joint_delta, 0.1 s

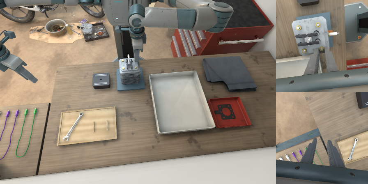R joints 126 67 -115 94 -76 97 -124, 559 -510 226, 0 0 -100, 52 85 0, 33. L joints 103 21 -87 120 -76 91 9, 453 24 184, 0 0 -100, -100 1 0, 18. Torso joints 671. Base. Camera 973 -44 813, -43 7 -90, 12 99 2

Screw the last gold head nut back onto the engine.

L533498464505516463873500 B500500500
